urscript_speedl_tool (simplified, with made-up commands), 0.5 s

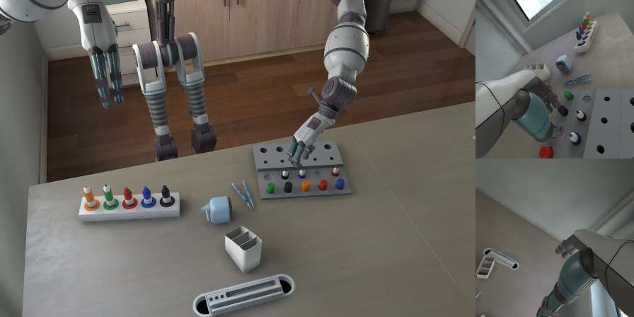R -265 564 811, 0 100 0, 25 0 -97, 119, tips 21 -14 152, 30 130 154, 6 130 155. L 227 1068 1082, -6 100 -8, 67 10 74, 32, tips 22 -32 154, 34 -85 154, 9 -84 155. Camera 1932, 1 70 71, 100 -1 0

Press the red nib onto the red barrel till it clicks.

right: speedl(in_tool([0.000, 0.000, 0.000, 0.00, 0.00, 0.00]), a=5)
right: rq_move(0)
right: set_thumb([0.000, 0.000, 0.000])
right: set_index([0.000, 0.000, 0.000])
right: set_middle([0.000, 0.000, 0.000])
left: speedl(in_tool([-0.127, 0.183, 0.027, -0.03, 0.03, 0.03]), a=5)
left: rq_move(187)
left: set_thumb([0.000, 0.000, 0.000])
left: set_index([0.000, 0.000, 0.000])
left: set_middle([0.000, 0.000, 0.000])
